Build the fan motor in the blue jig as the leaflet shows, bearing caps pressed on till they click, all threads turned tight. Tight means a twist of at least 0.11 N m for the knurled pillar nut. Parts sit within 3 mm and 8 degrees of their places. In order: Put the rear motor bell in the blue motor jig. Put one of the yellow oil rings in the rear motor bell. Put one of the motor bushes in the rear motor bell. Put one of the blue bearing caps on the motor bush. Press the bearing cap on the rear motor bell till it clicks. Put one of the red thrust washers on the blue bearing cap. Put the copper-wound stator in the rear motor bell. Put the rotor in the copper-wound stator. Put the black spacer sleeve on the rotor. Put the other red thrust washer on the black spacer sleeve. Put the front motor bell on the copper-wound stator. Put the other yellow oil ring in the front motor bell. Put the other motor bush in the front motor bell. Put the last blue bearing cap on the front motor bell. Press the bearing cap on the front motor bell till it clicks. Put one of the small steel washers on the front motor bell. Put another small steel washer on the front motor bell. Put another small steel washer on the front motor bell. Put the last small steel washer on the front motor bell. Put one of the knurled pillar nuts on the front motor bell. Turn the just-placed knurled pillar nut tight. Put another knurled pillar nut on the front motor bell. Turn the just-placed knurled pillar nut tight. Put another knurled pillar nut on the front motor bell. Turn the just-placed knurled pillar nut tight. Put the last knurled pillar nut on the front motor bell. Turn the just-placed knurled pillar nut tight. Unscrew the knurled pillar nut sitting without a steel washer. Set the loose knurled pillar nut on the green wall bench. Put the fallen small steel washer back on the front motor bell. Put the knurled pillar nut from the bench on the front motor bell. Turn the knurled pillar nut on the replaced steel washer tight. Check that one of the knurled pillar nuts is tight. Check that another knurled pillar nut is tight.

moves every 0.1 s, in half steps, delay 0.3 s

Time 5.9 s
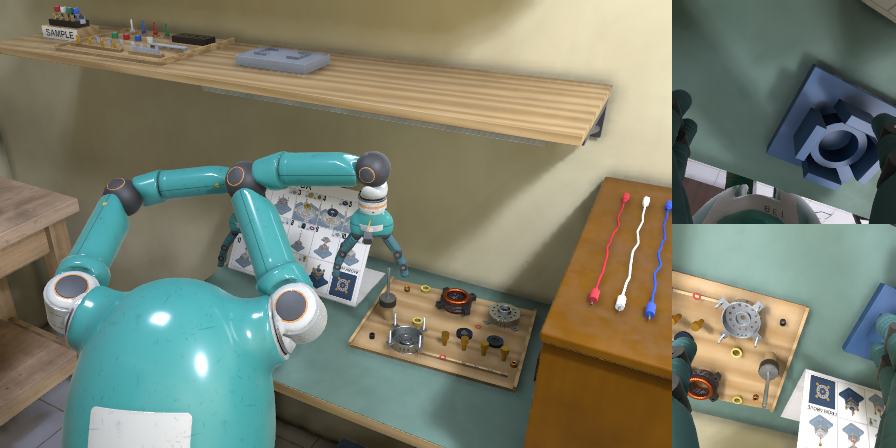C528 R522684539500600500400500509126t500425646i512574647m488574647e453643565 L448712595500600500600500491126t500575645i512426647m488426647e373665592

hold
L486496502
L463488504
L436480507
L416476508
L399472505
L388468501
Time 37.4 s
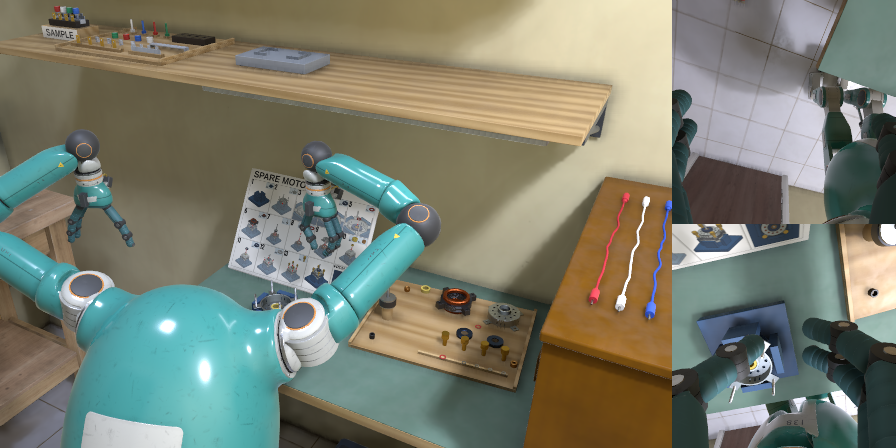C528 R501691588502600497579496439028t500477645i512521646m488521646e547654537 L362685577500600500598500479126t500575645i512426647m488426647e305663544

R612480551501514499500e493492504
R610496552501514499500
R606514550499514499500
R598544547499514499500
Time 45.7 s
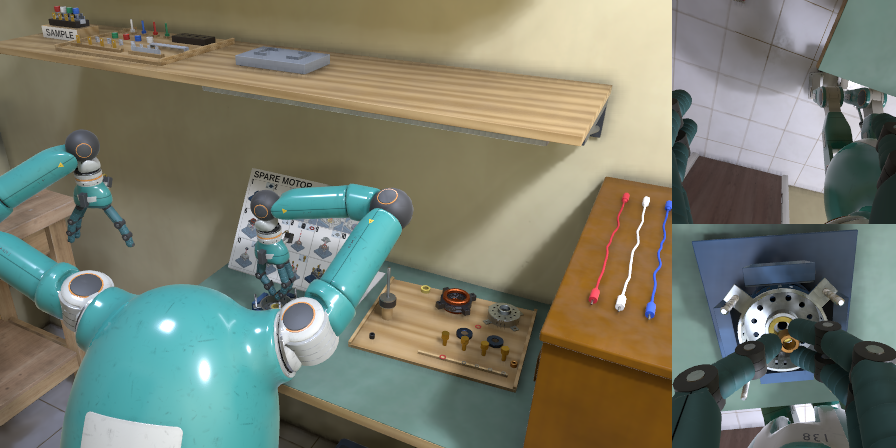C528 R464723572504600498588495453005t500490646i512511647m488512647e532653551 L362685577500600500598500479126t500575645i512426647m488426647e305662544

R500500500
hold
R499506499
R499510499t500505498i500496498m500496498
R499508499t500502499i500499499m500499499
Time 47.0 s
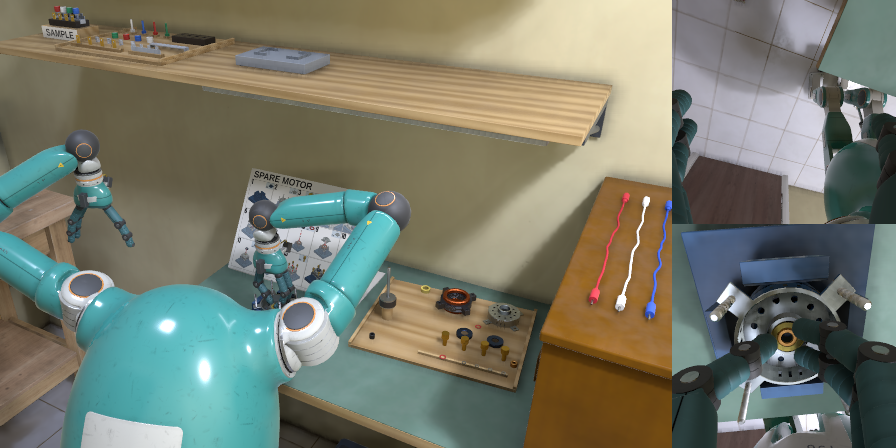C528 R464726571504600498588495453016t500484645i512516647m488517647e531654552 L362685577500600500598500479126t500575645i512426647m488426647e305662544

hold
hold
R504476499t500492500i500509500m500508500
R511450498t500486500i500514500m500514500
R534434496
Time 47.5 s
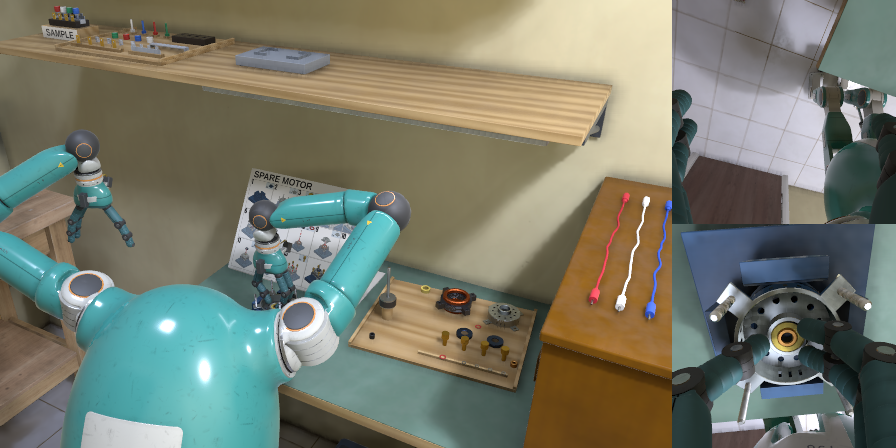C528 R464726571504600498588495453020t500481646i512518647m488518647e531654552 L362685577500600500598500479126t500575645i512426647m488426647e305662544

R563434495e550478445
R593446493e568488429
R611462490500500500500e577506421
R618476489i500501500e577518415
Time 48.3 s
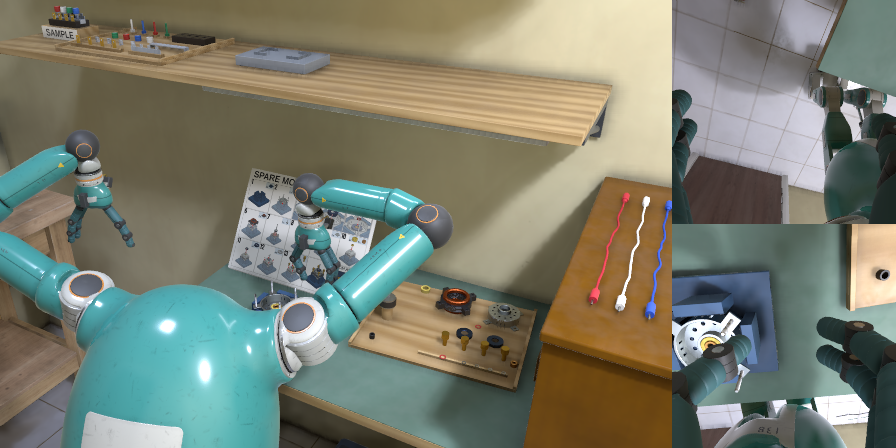C528 R496708569503600499588496453048t500467646i512532647m488532647e554653526 L362685577500600500598500479126t500575645i512426647m488426647e305663544

R621514489
R620518490
R618520489
R620526487500500500500
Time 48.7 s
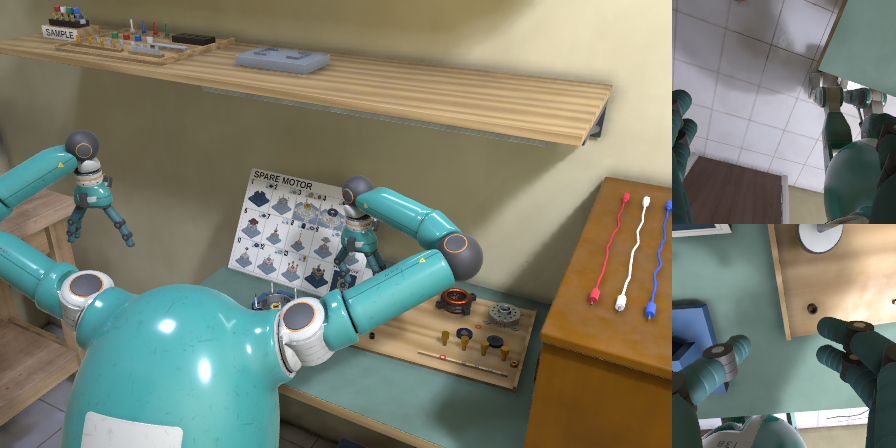C528 R526710566502600499588497453048t500467646i512532647m488532647e564660507 L362685577500600500598500479126t500575645i512426647m488426647e305662544

R618530489
R615534491
R612540491
R608546490500500500500
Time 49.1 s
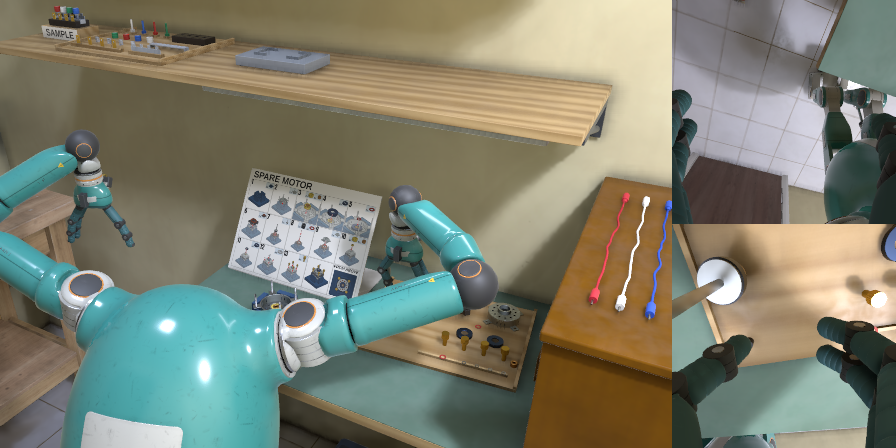C528 R551716564502600499588498453048t500467646i512532647m488532647e568665494 L362685577500600500598500479126t500575645i512426647m488426647e305662544

R597550492
R580552494
R560552495
R537546497
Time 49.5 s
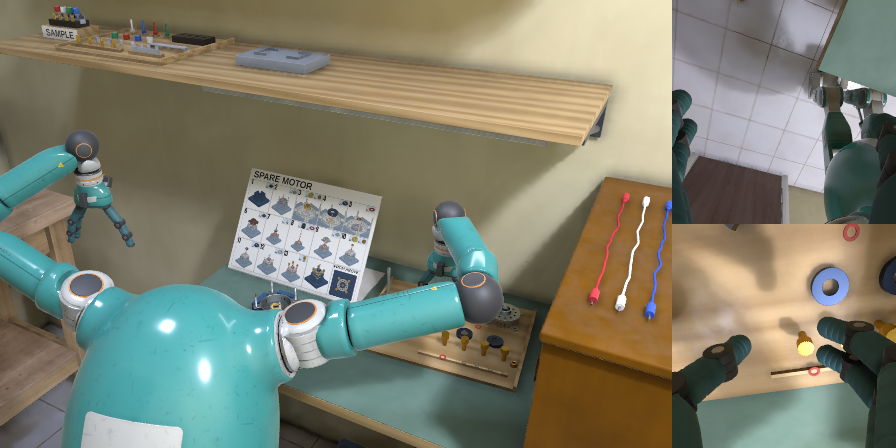C528 R571725562501600499588498453048t500467646i512532647m488532647e568667489 L362685577500600500598500479126t500575645i512426647m488426647e305662544

R520540498
R508524501
hold
hold
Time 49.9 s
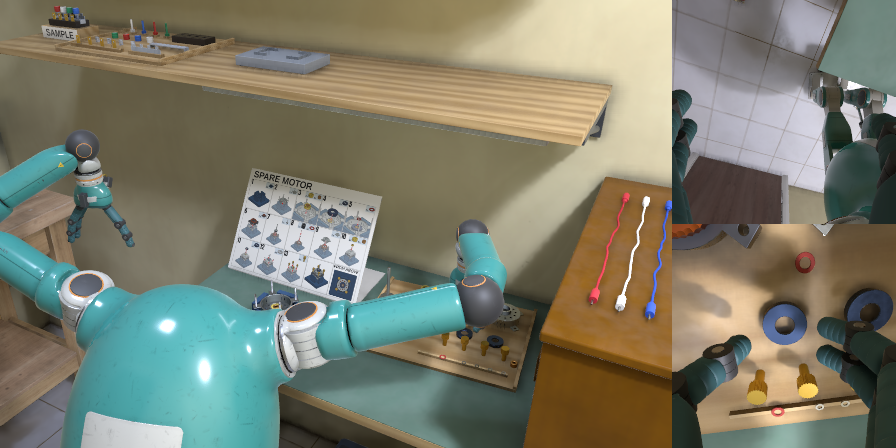C528 R581735561501600499588498453048t500467646i512532647m488532647e569668489 L362685577500600500598500479126t500575645i512426647m488426647e305662544

R500498500501500501500
hold
R500500500
hold
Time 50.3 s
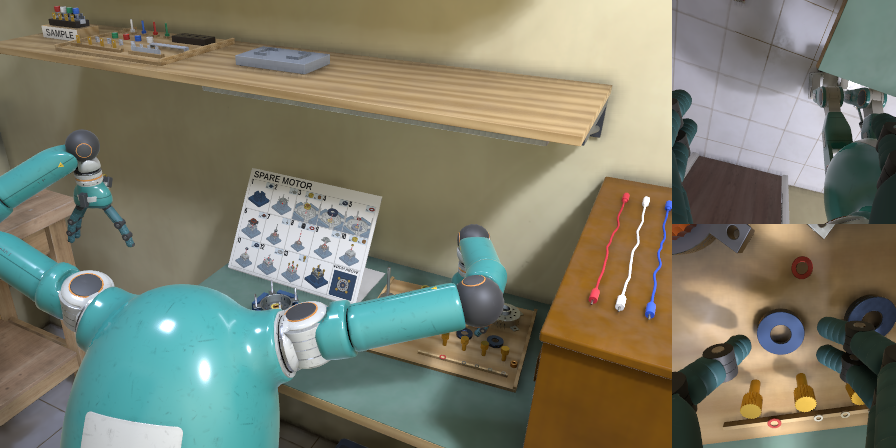C528 R581736562501600499588499453048t500467646i512532647m488532647e569669489 L362685577500600500598500479126t500575645i512426647m488426647e305662544

hold
R497502500
R496506501
R499510501
R501510501
R500510500
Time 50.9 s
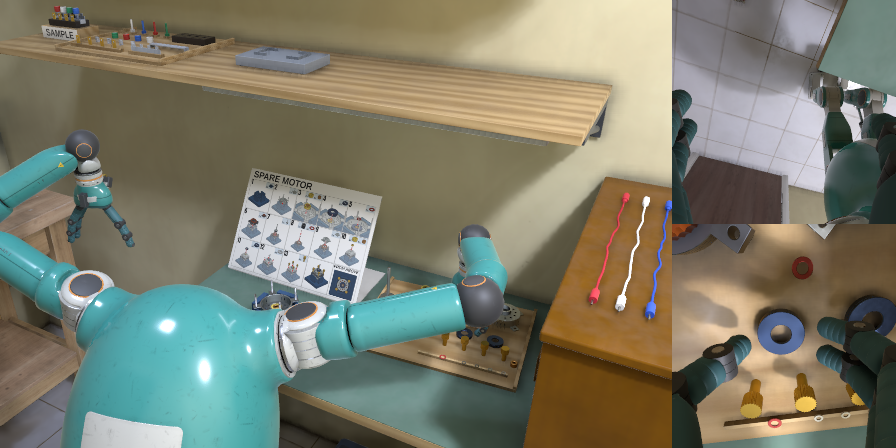C528 R581736562501600500588499453048t500467646i512532647m488532647e569669489 L362685577500600500598500479126t500575645i512426647m488426647e305662544

R500512500
R500512500
R500510500
R500510500
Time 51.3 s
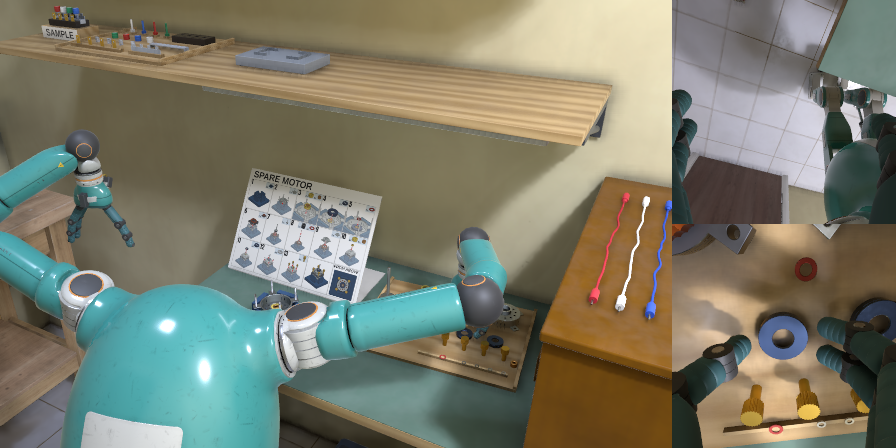C528 R581738562501600499588499453048t500467646i512532647m488532647e569669490 L362685577500600500598500479126t500575645i512426647m488426647e305662544

R500512500
R500500500
hold
hold
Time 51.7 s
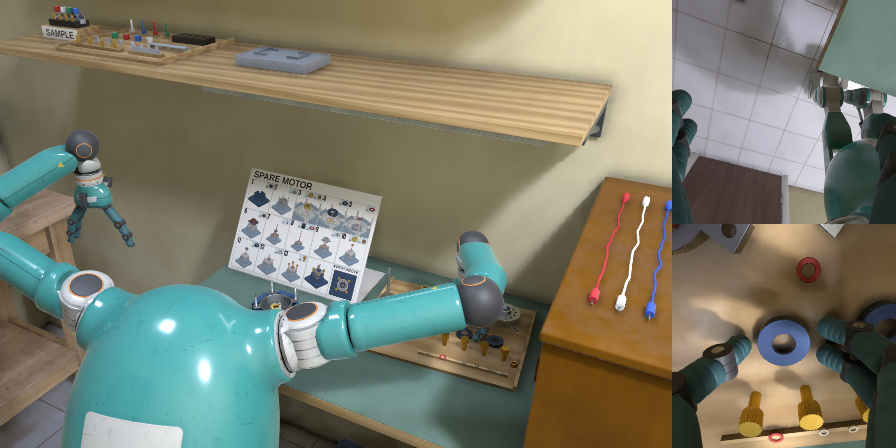C528 R580740562501600500588499453048t500468645i512532647m488532647e569669490 L362685577500600500598500479126t500575645i512426647m488426647e305662544

hold
hold
hold
Rt500505500i500495500m500495500
Rt500512500i500488500m500488500
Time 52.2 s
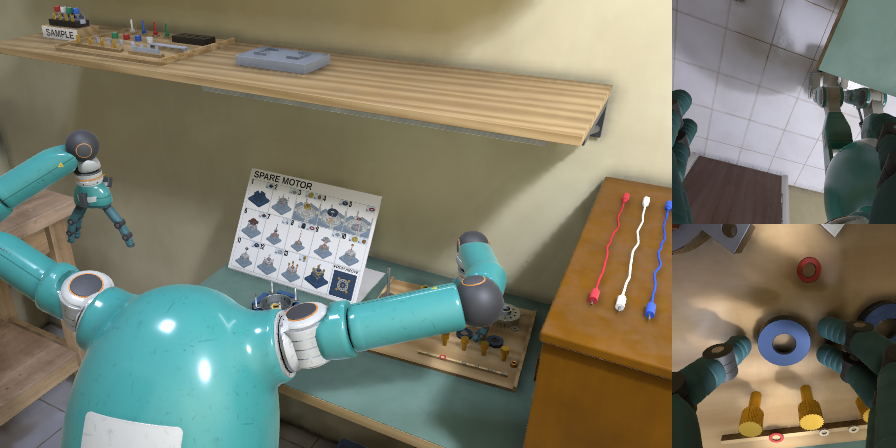C528 R581740562501600499588499453048t500467645i512532647m488532647e569669490 L362685577500600500598500479126t500575645i512426647m488426647e305662544

Rt500512500i500488500m500488500
Rt500502500i500498500m500498500
Rt500502499i500500499m500498499
hold
Rt500506499i500496499m500495499
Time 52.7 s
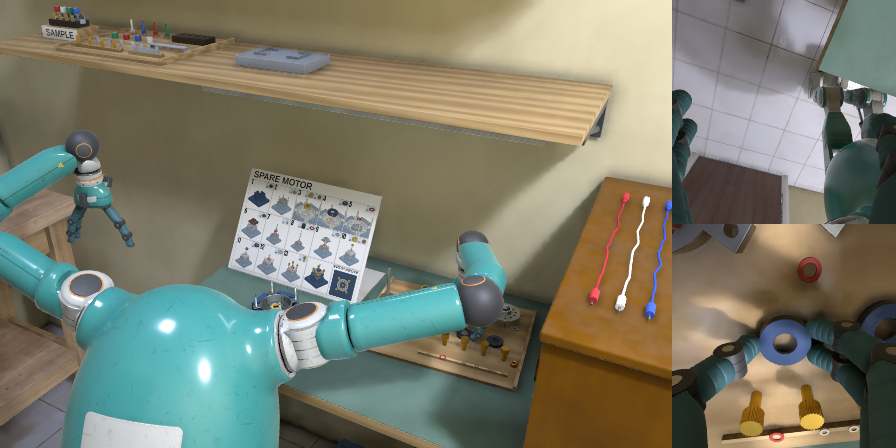C528 R581740562501600500588499453035t500474646i512525647m488525647e569669490 L362685577500600500598500479126t500575645i512426647m488426647e305662544

R500502500
Rt500505499
R500504500
hold
hold
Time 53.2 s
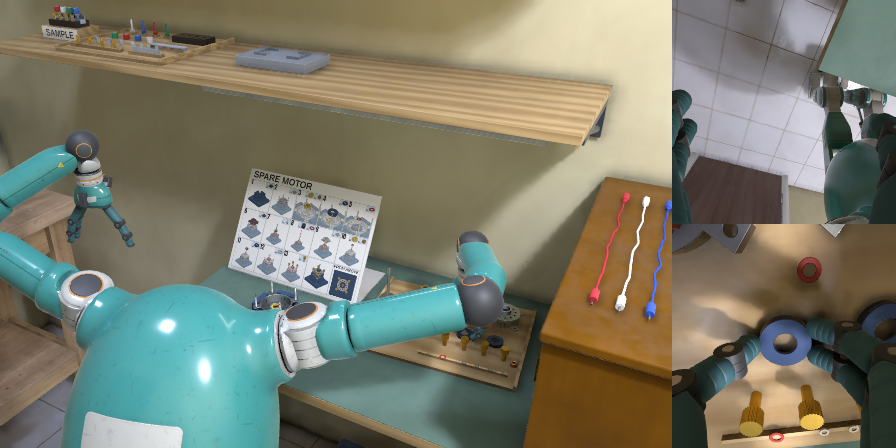C528 R580740562501600500588499453033t500475646i512524646m488525647e569669490 L362685577500600500598500479126t500575645i512426647m488426647e305662544

hold
hold
R501502499
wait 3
R494480500
R483454502
R459438505
R433434506
R412436509
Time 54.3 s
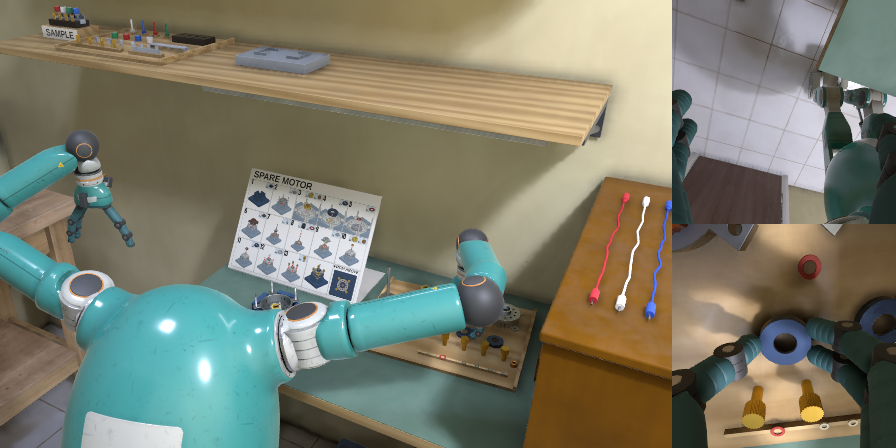C528 R579735562501600500588499453033t500475646i512524646m488525647e569669489 L362685577500600500598500479126t500575645i512426647m488426647e305662544

R397442511
R389450510
R386456510500500500500
R385462509
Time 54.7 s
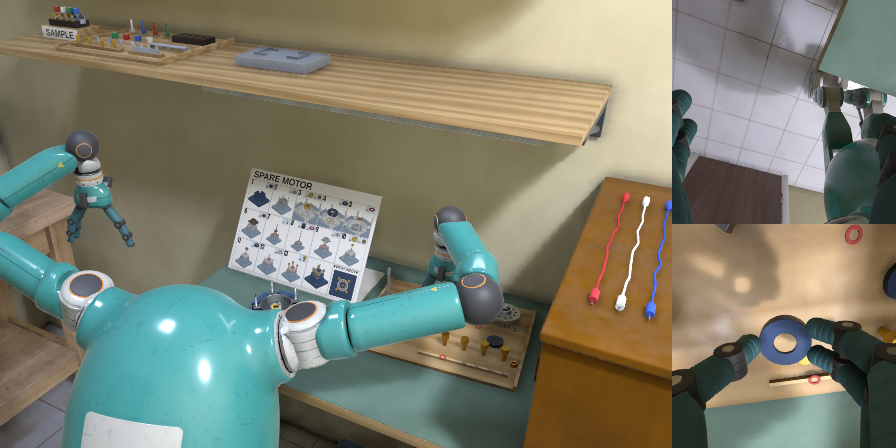C528 R558720564501600500588499453033t500475646i512524646m488525647e568667490 L362685577500600500598500479126t500575645i512426647m488426647e305662544

R383466510
R380470513e486480563
R380474513
R379478511
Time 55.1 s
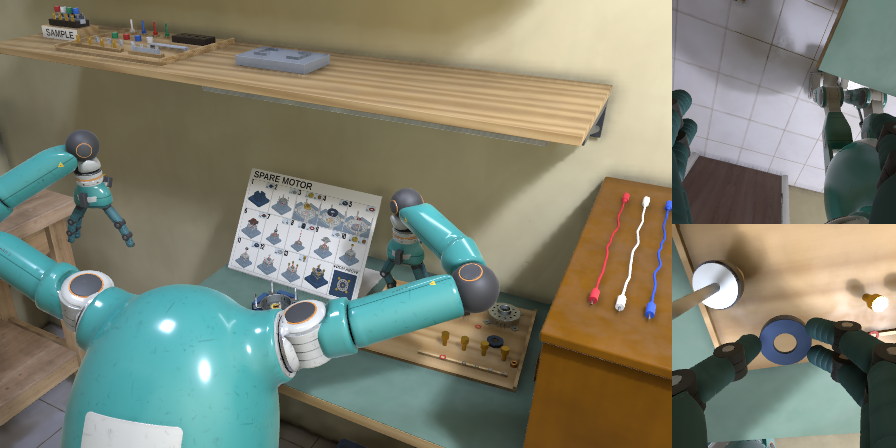C528 R536713565502600500588498453033t500475646i512524646m488525647e567665499 L362685577500600500598500479126t500575645i512426647m488426647e305662544

R380484510
R378490510501500501500
R378494510e451474586
R376502511e439472588
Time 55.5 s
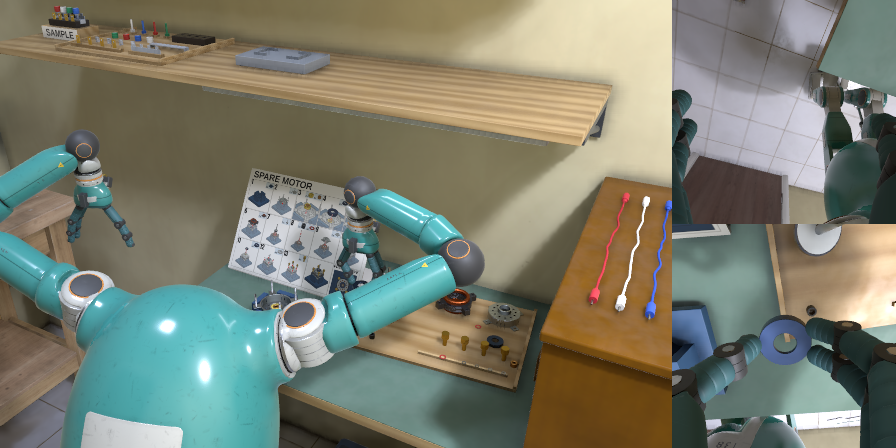C528 R507708568502600499588498453033t500475646i512524646m488525647e562660516 L362685577500600500598500479126t500575645i512426647m488426647e305662544

R379510511e432478587
R386526510e430488581
R399536509
R423550507
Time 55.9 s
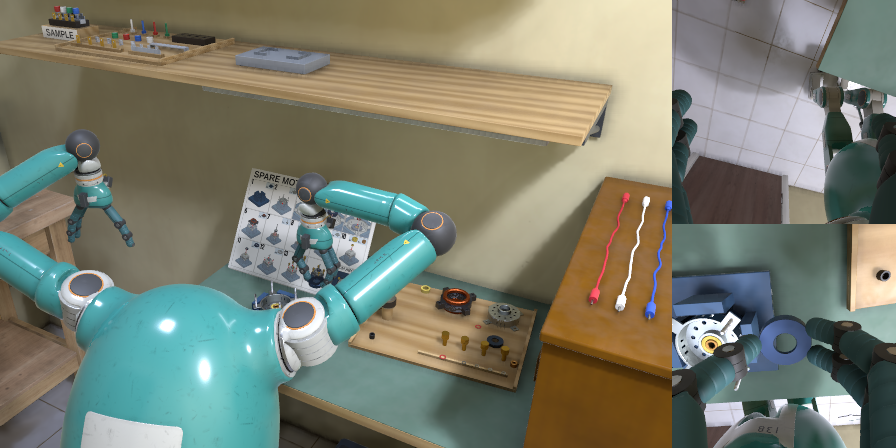C528 R481709570502600499589498454033t500475646i512524646m488525647e548655536 L362685577500600500598500479126t500575645i512426647m488426647e305662544

R450556504
R473556503
R490546501
R499526499
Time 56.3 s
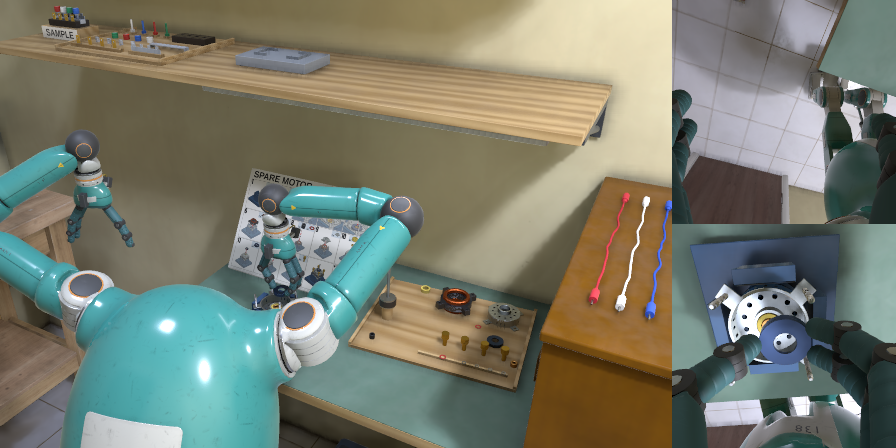C528 R466719571502600499588498453033t500475646i512524646m488525647e536657549 L362685577500600500598500479126t500575645i512426647m488426647e305662544

R500506500
hold
Ri500498500m500495499
R501502501
